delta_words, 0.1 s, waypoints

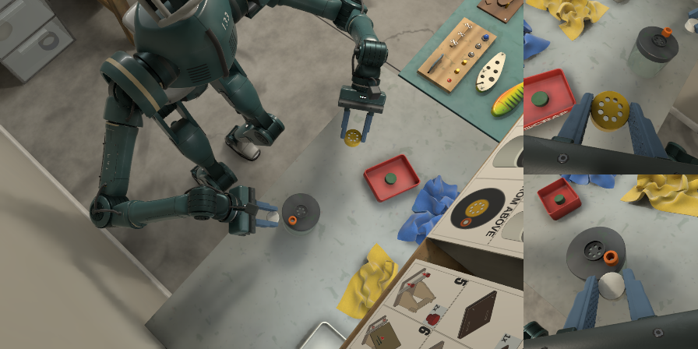R -32 1069 268, 73 69 2, 2 1 -100, 30. L 183 1045 477, -17 67 -73, -98 -1 22, 42. Base. Camera 1207, -5 94 34, 100 5 0

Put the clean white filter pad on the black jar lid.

R right 22 up 9 away 13 ccw 4 close 29 L left 15 up 1 near 24 cw 2 close 10 B500500500
